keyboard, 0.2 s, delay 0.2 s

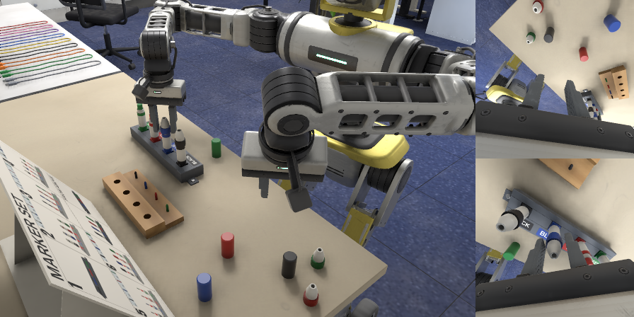R -179 498 851, 0 100 0, -99 0 11, 33. L 69 392 476, 4 92 38, -99 0 11, 35. Base. Camera 601, 0 57 82, 100 -1 0

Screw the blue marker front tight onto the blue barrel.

R> x14
